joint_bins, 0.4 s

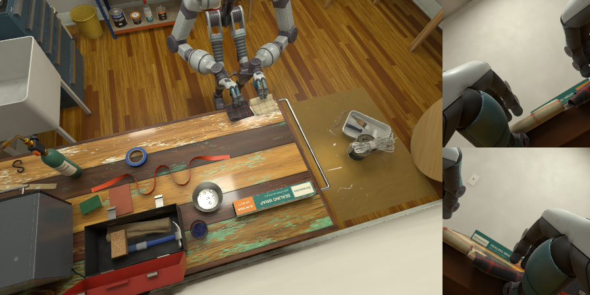R joints 11 24 -18 128 -55 -25 67, 602 -152 20, 82 7 -57, 57 5 82, 32, tips 22 31 153, 30 82 155, 6 83 154. L joints 29 28 -49 122 -78 -50 86, 596 9 21, 88 -7 -47, -47 5 -88, 30, tips 22 -32 153, 30 -82 155, 6 -83 155. Torso joints 388. Base. Camera 1421 -489 1192, -43 13 -90, 28 96 0

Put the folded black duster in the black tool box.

125 126 129 129 125 130 129 35 128 132 128 128 123 127 128 124 128 127 128 127 127 122 128 133 40 127 124 129 128 134 129 128 133 128 128 128 128 128
